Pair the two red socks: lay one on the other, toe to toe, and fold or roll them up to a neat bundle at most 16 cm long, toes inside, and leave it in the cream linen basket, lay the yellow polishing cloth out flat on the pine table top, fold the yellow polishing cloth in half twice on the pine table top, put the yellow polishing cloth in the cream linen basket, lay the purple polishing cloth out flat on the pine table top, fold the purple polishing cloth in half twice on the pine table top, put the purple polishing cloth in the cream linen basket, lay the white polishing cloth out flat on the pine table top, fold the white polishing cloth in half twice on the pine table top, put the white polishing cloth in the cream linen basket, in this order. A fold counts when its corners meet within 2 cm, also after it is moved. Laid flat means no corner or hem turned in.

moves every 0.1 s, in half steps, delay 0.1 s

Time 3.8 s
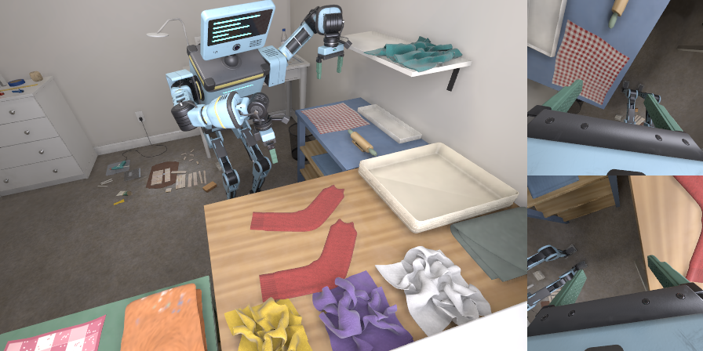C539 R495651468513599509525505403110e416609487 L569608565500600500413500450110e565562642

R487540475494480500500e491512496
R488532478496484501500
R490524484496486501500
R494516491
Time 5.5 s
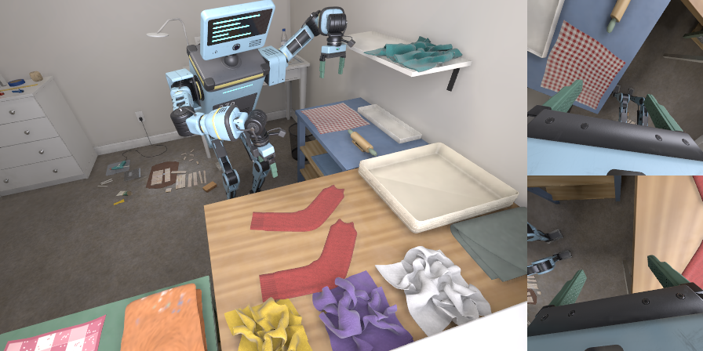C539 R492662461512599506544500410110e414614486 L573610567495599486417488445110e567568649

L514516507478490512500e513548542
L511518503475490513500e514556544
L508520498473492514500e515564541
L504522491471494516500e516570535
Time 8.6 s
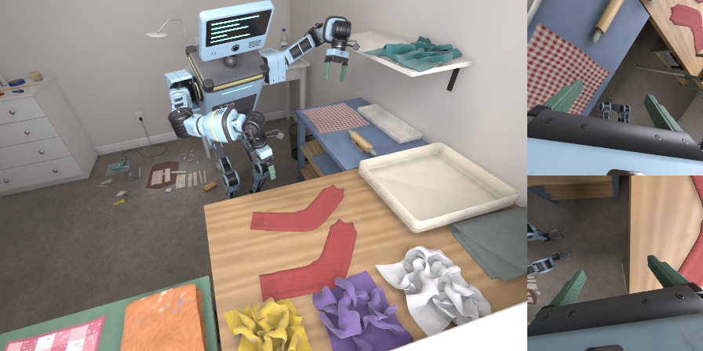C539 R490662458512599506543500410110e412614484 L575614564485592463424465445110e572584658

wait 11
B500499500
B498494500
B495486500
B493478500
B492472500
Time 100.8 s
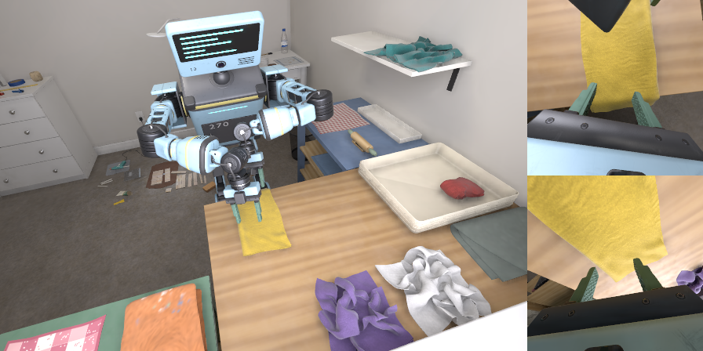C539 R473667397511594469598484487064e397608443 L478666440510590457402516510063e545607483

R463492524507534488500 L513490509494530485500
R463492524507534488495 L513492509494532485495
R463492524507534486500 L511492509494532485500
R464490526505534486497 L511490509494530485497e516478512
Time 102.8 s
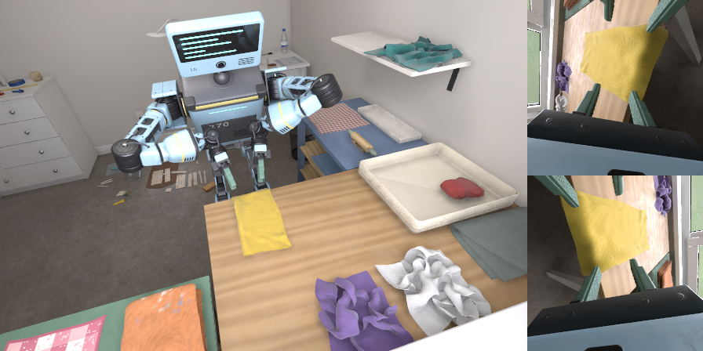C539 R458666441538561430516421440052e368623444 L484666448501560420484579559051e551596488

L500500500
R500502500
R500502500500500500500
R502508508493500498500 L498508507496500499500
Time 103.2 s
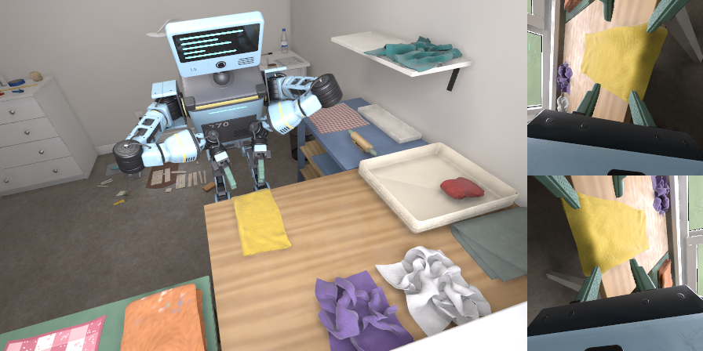C539 R458666442538560430515421440052e369624444 L484666448501560420485579559051e551596488

R504518522484500496500 L496518516486500495500
R507528535476500494500e548540502 L493532527475500492500
R511536547469500492500e565550503 L490540532469502492500
R508544544475500492500 L492556517474502495500
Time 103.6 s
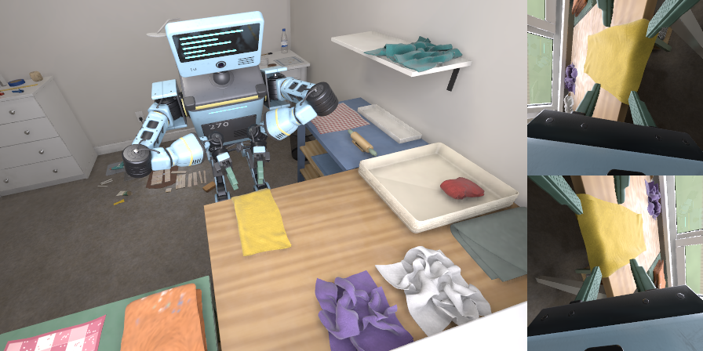C539 R459671447540549422512413452052e375629444 L483671452503549413488587549051e547602484

R503548532486500495500 L499570490485500498500e480586489
R498544517494500500500 L506556469493500498500e517570508
R500536506 L512524460498500499500e534536518
R501522502 L511494470e527506515
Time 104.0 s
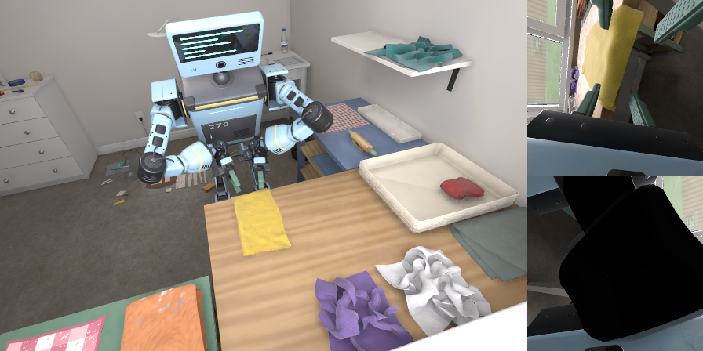C539 R459680453541540418510409461052e383639446 L484683450504540408490591539051e543618481

L504480491e515492508
L498476507
L497476511
L496476509
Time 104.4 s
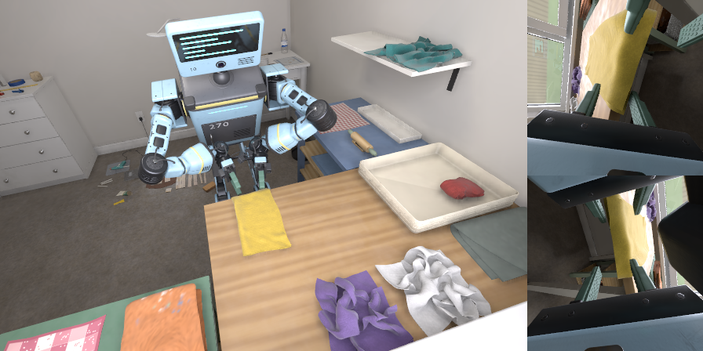C539 R460682453541540418510409461052e384640446 L484679448503540408490591539051e547618483

L498478507
L499484504
hold
hold
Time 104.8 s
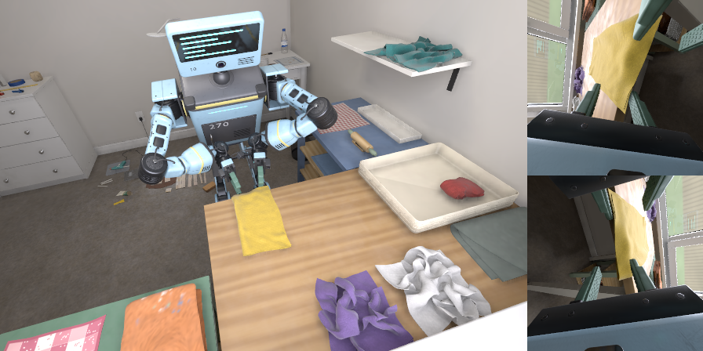C539 R460682453541540418510409461052e383640446 L484675449503540408490591539051e548616484

L500500500500500500460
L500500500500500500460
L500500500500500500460
L500500500500500500473
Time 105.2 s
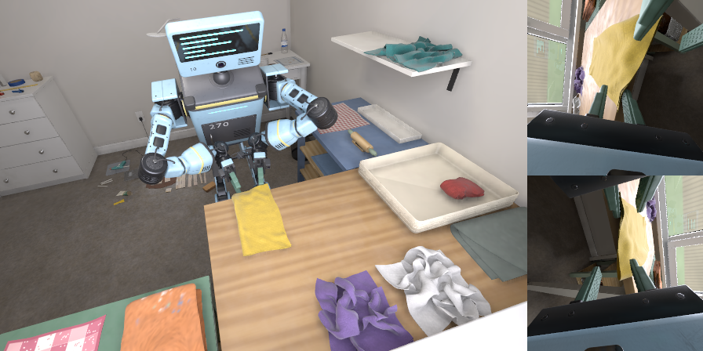C539 R460682453541540418510409461052e383640446 L484674449503540408490591539020e548616484

hold
hold
R499500498
R504500484
R509498464
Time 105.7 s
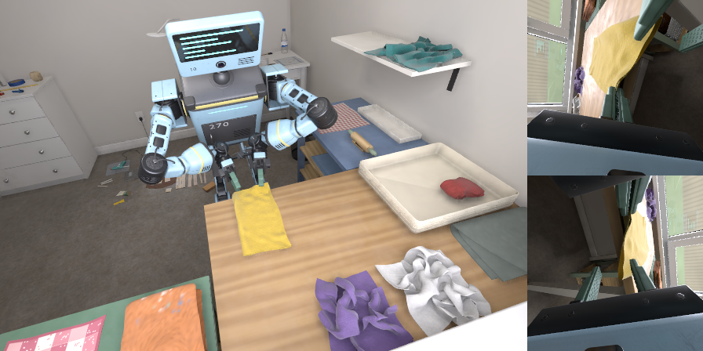C539 R459682453541540418510409461052e383640446 L484674449504540408490591539002e548616484

R511492458
R511482458e490472494
R507474471e494470493
R503468489e497476495
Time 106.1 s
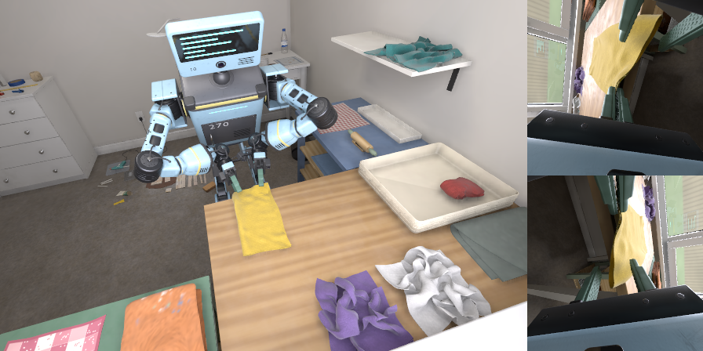C539 R462680445541540418510409461052e380636445 L484674449504540408490591539002e548616484

R502474499
R500488500
hold
R500500500499500498460
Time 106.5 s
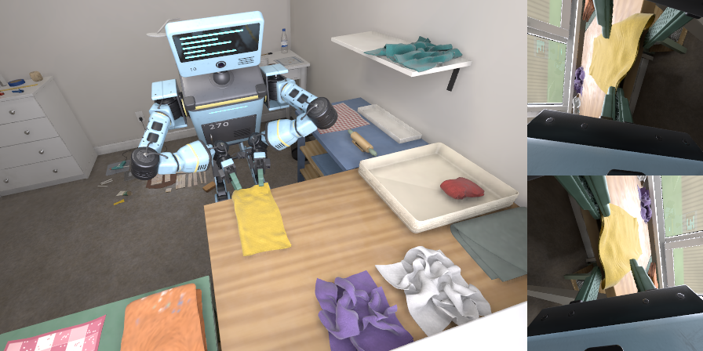C539 R462676443541540418511409460052e380632444 L484674449503540408490591539002e548616484

R500500500499500498460
R500500500500500500460
R500500500500500500467
hold
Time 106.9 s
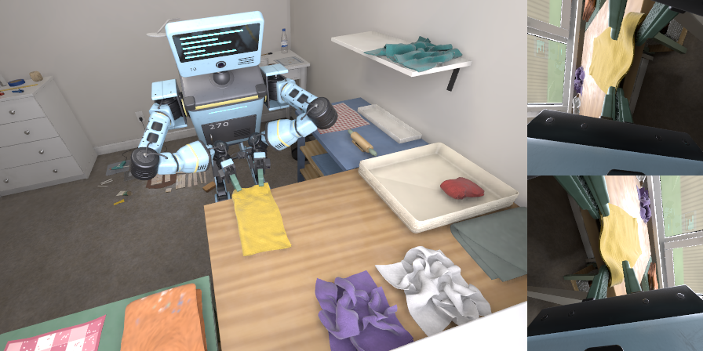C539 R462675443541540418510409461012e379633444 L484674449503540408490591539002e548616484

hold
hold
hold
R499488504509502504500 L499488502509500504500
R498472509521502507500 L498472507520500505500
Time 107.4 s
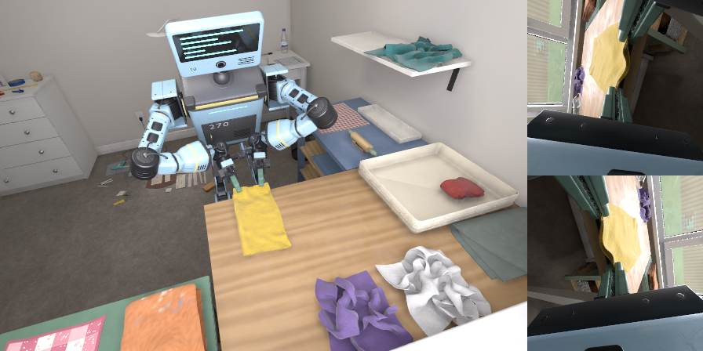C539 R462675443541540418510409461003e379633444 L484674449503540408490591539002e548616484

R497458513529500509500 L497458513529500507500e526438518
R495450518536498509500 L496452518536500509500
R493448527538500509500e488448495 L493450527538500510500
R490448534538500510500 L491450536538500510500
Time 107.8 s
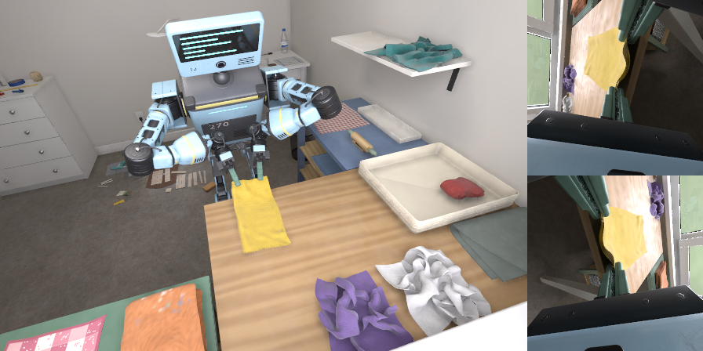C539 R461666447538560430515421440003e376623443 L483665452500560420485579559002e554602489

R490450540538500510500 L491450542538500509500
R489450542538500510500 L490450546539500508500
R489450542538500510500 L488450549540498510500
R488452540538500510500 L488452547538498510500
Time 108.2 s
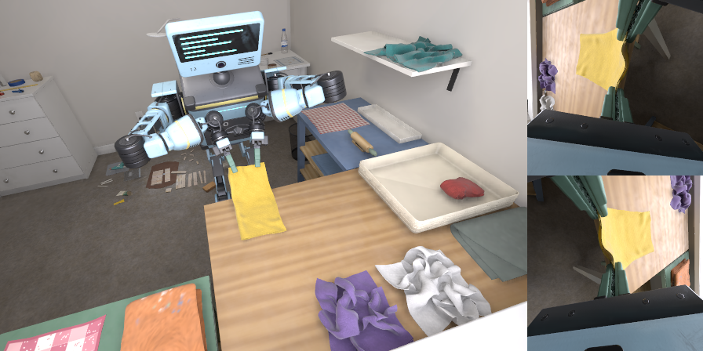C539 R459656454533578446519439423003e376616443 L481655460496578437481561577002e557593494

R491460536531500508500 L490460538531500508500
R494470524524498506500 L492470525524500506500
R501484496518498505500 L501484496518500505500
R509496464514500505500 L510496462516500504500e510508506
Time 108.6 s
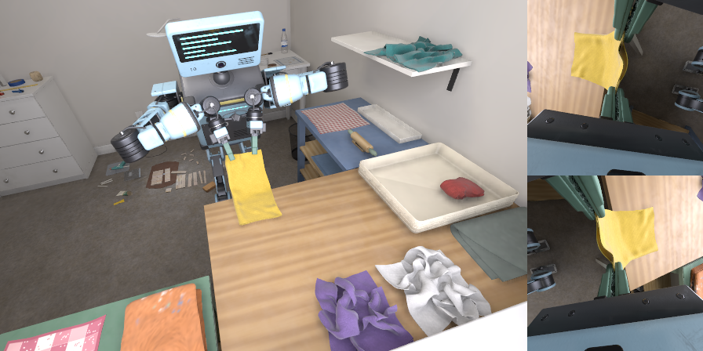C539 R458647461529590466522459411003e375611443 L479646469491590456477541588002e560587498

R517502440516502504500 L519502433518500504500e508516500
R518502427520500505500 L522504420519500503500e502518493
R516502436518500504500 L521504430516500504500
R513500455511500503500 L514502451511500503500
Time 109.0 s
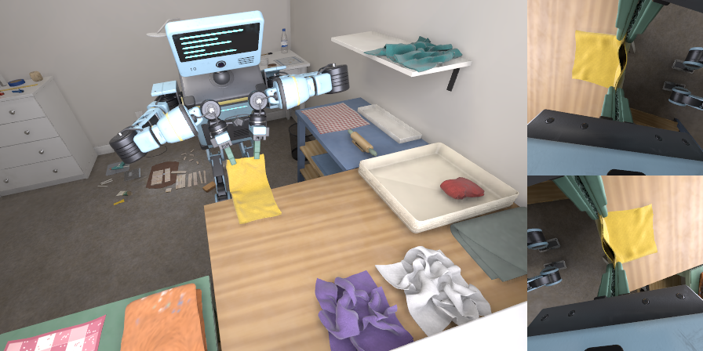C539 R460646450525594478524472407003e374613443 L482646456488594469477528593002e561590498

R506500478 L508500475
L502498491
R500500500500500500500
R500500500
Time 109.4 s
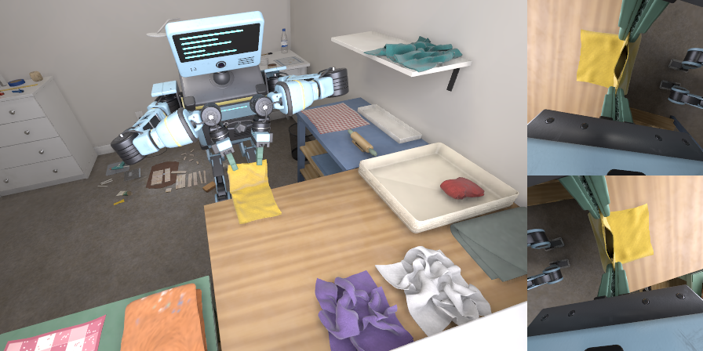C539 R462647444524596483524477406003e375613443 L484646449487596474476523594002e561592497

R500500500
hold
hold
R507504486509500502500 L508506485509500504500
R515510471518500505500e514500498 L516512469518500505500
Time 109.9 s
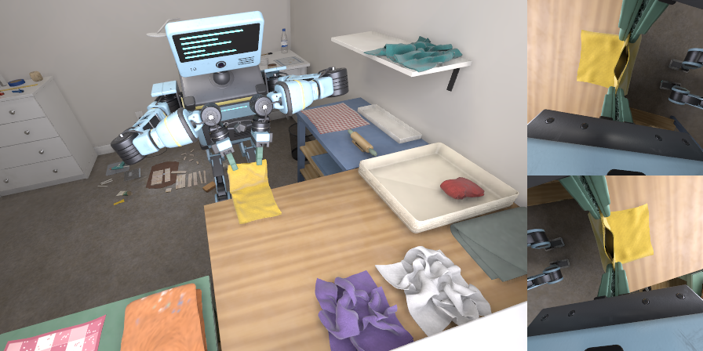C539 R462647444524596483524477406003e375613443 L484646449487596473476523594002e560592497

R523520454527500507500 L524522452527500507500
R525530446531500508500 L526530443531500508500
R523548440533500508500 L523548438533500508500
R519562439533500508500 L518562437533500508500
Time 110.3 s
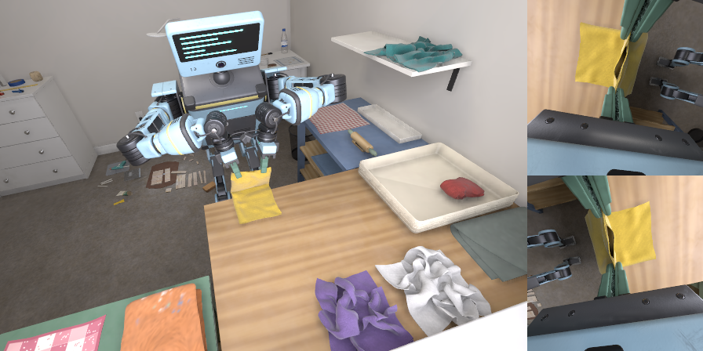C539 R466651435519598501525496403003e381615442 L488650440482598492476504597002e558598493

R515572440531500508500 L515572442531500508500e446550454
R515572446529500509500 L515572446529498507500e442546460
R513566455524502506500 L515566455524498506500
R512560460518502505500 L512558460520500505500
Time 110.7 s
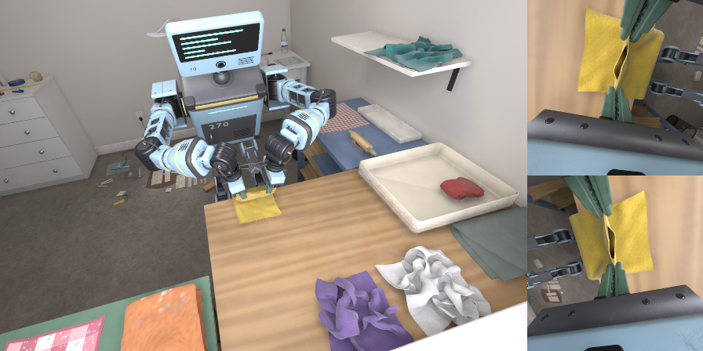C539 R469665423513596525525521405003e394622443 L492664428476596515476479595002e547608483

R508548467514500505500 L508546469515500502500
R506536478511500503500 L506536478511500501500
R503520489 L505520486
hold
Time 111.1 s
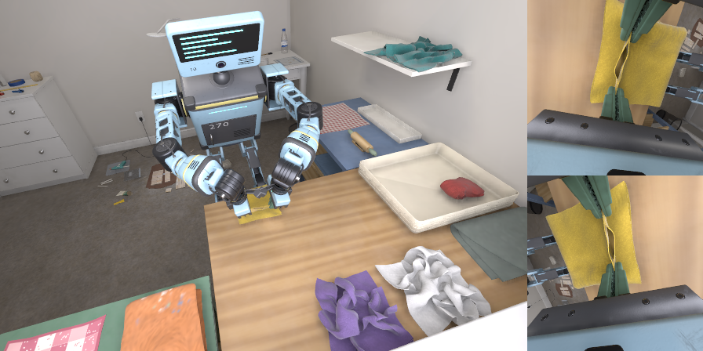C539 R471676416511592537523534409003e407626446 L493675421473592528477466591002e534617478

hold
hold
L500500500
hold
R499502498500500500510 L500500500500500500510
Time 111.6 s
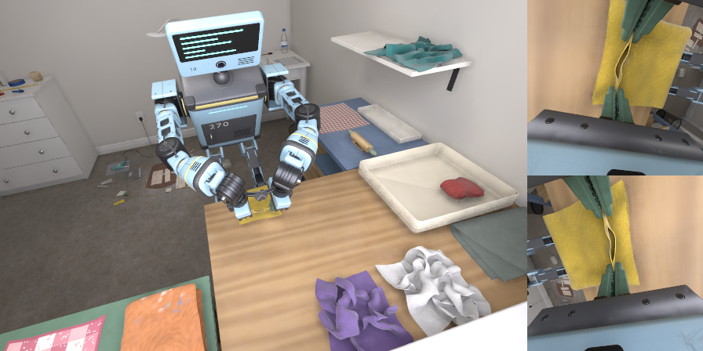C539 R471677415511592537523534409003e408626446 L494676420473592527477466591002e533618477

hold
hold
hold
R501498498496500499511 L499498498498500499511
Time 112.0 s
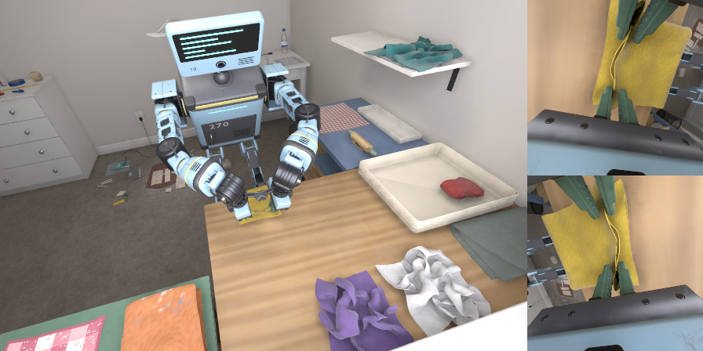C539 R471677415511592537523534409013e408626446 L494676420474592527477466591012e533618477

R504494493491500498500 L502496491491500498500
R505492486487500497513 L504494484485500498513
R504492482482500496500 L505492482482500496500
R504490482480500495511 L505490482482500495512
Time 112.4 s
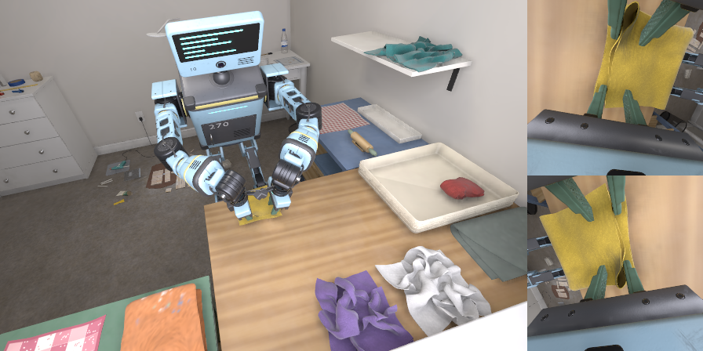C539 R472676413512595530524527407037e405625446 L494675418475595520477474594036e536616478

R504488482480500495500 L504488482482500495500
R504482484482500495500 L503482487480500495500
R501472489482500495500e469482492 L502472493478498494500e531468514
R496468501482496495487e461484492 L501468510477500492509
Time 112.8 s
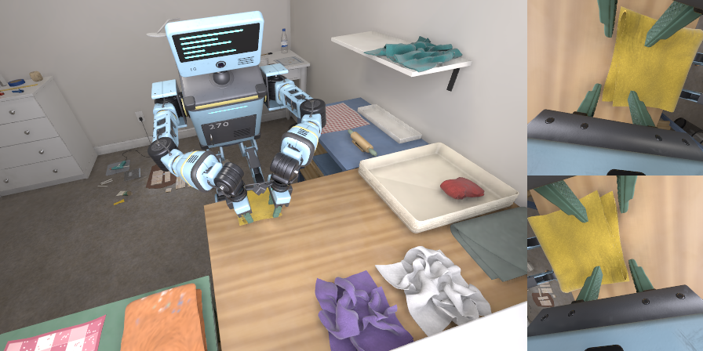C539 R473673410515597518524514404048e402624445 L495672415478597508476486596049e539614480

R485474514486490493500e452488490 L495470536476500488500
R480482524490486494477e448496493 L491476558474500486508
R477484529491482496500 L488478572473500485500
R479486529493482496489 L488480570475500486504
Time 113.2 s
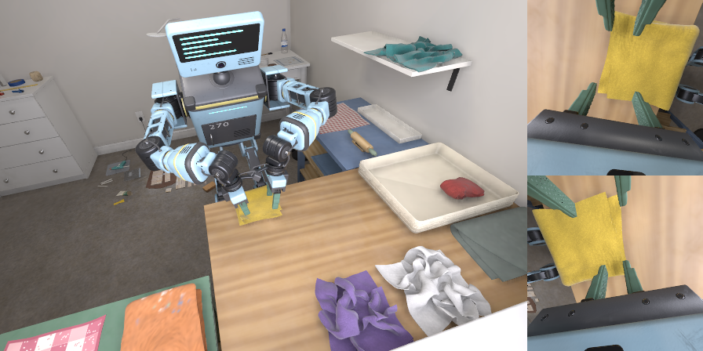C539 R470668412518598508531502405021e392621443 L494666421487599490475507597066e550605486

R482492524495486497500 L490486556480500489500
R487496514497492497500 L493490537488500493500
R495498505
L499500504499500498500
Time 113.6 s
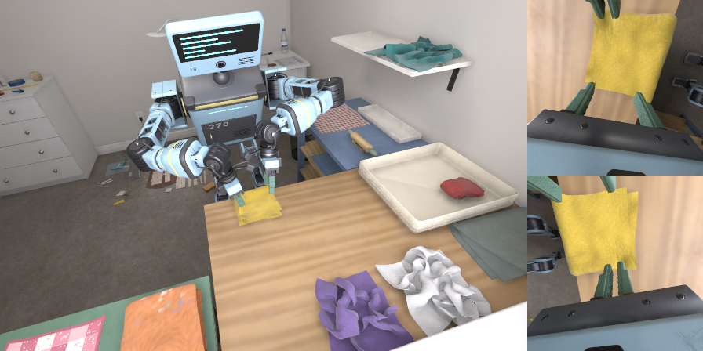C539 R466665417520598505540496409010e384621443 L492662433495596474476524594070e557599492

hold
L500500500
hold
hold
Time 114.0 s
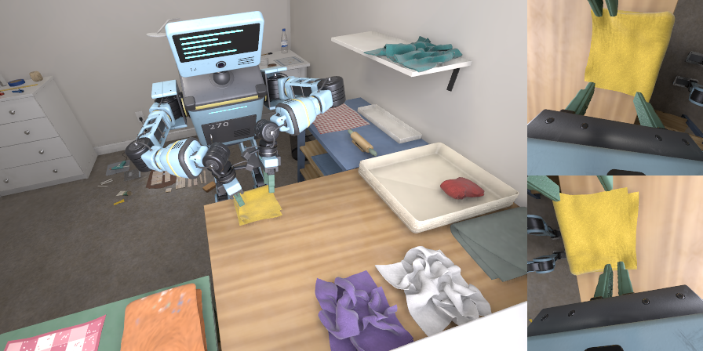C539 R466665417521598505540496409010e384622443 L492662434496596474476525594070e557599492

L499500498
R501500498
hold
R500500500
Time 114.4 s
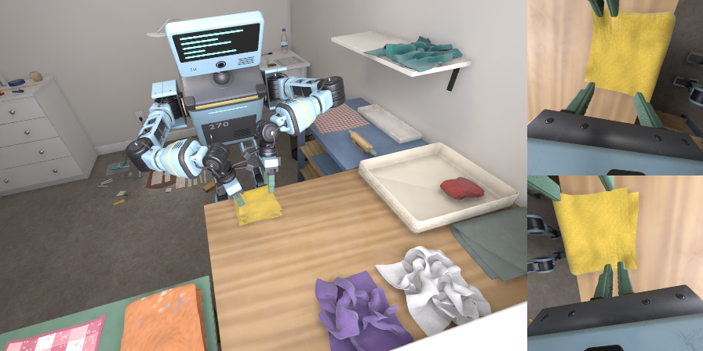C539 R466665417521598505540496409010e384621443 L492662433496596474476524594070e557599492

hold
R500500500500500500504
R497500497504506499500
R495500495507516496500
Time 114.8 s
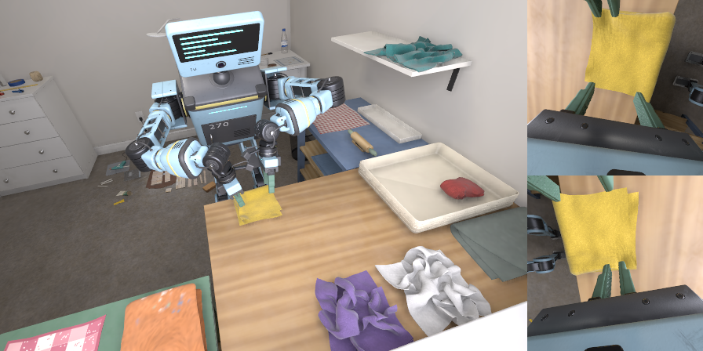C539 R466665417521598505540497408014e384621443 L492662434496596474476524594070e557599492

R492500492511524495500
R489500491514530492500
R489498489514534492500
R489500489514532492505
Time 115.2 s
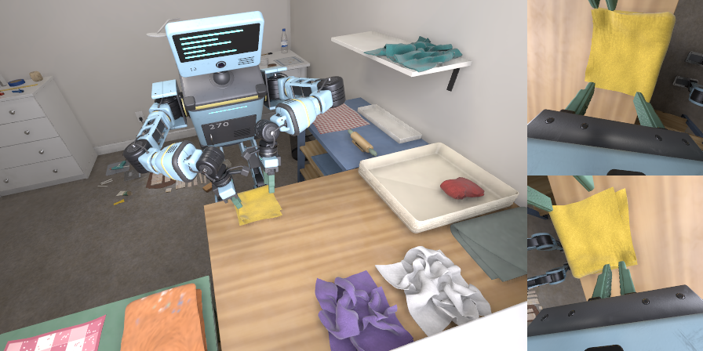C539 R464665415527596509522504402014e381623443 L492662434496596474476524594070e557599492

R491500488516532491500
R489500489516534491505e478506502
R489500489516534491500
R488498487514532492500
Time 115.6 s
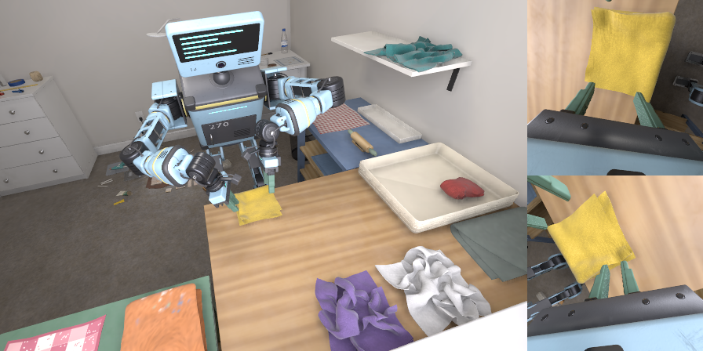C539 R462665413535593512497514401022e377625443 L492662433496596474476524594070e557599492

R490500486514532492500
R490498486514532492505
R489500489516532491500
R492500492516532491500
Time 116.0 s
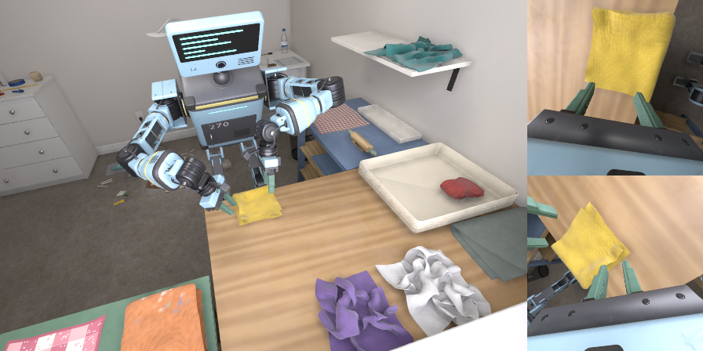C539 R460665410544589513475526407027e372628444 L492662434496596474476524594070e557599492

R497504495519530493500
R501508498523528494500
R502510499525528493500
R502510501523528494500e491512505
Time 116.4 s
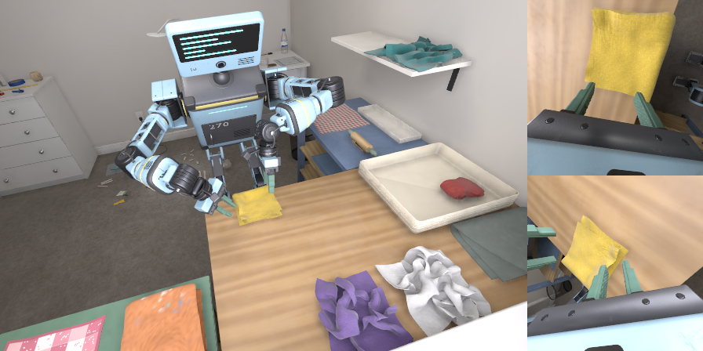C539 R459666409552584516457542420027e369631445 L492662434496596474476524594070e557599492

R503512503524528496500e491510505
R505510503524526496503e493512504
R505512503525526493500e493516504
R504512501525528493500
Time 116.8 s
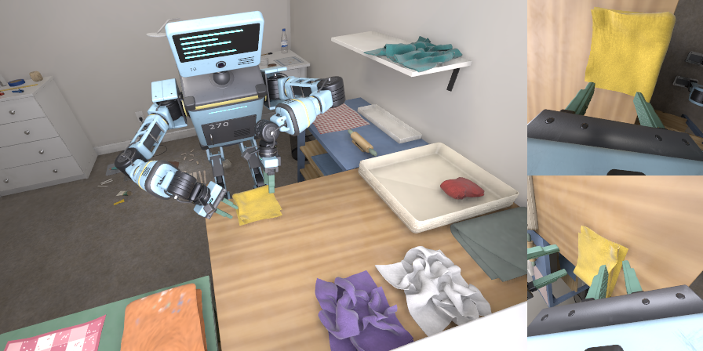C539 R460668409559579519444556439030e367634446 L492663434496596474476524594070e557599492

R504510501523528494500
R504510501523526494500
R504510501525526493500
R504510501525528493500
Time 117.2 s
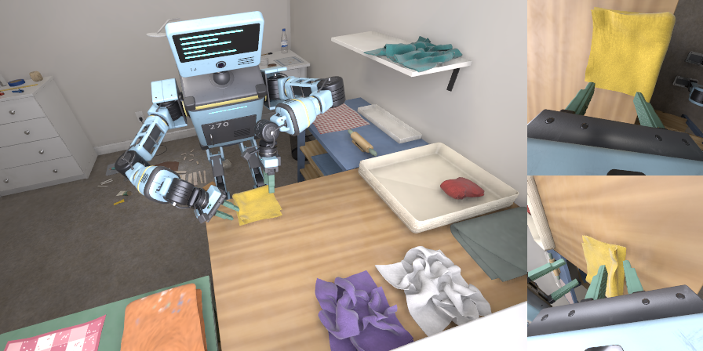C539 R461671410568571519436570467030e365638448 L492662434496596474476524594070e557599492

R502508501520522497500
R502506501514516496500
R502504499508510498500
hold
